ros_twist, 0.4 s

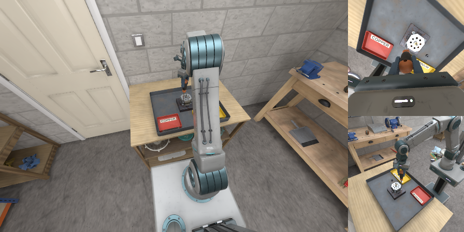R 621 -73 262, 0 1 -100, 62 -78 -1, 31. Base. Camera -4 135 756, 60 -13 -79, -21 -98 0

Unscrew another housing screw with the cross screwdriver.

twist: {linear: {x: -0.002, y: -0.001, z: 0.000}, angular: {x: 0.01, y: -0.02, z: 2.05}}
gripper: {position: 0.000}
cmd_vel: {linear: {x: 0.000, y: 0.000}, angular: {z: 0.000}}
